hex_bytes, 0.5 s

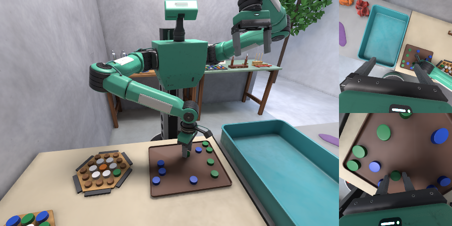R 76 506 532, 0 100 1, -50 1 -86, 39. L 289 83 576, 13 92 -36, -96 3 -27, 110. Base. Camera 1313, 0 50 87, 100 1 0

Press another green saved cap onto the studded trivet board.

7FF8018068087FE804FFF800800800800800800000800800800
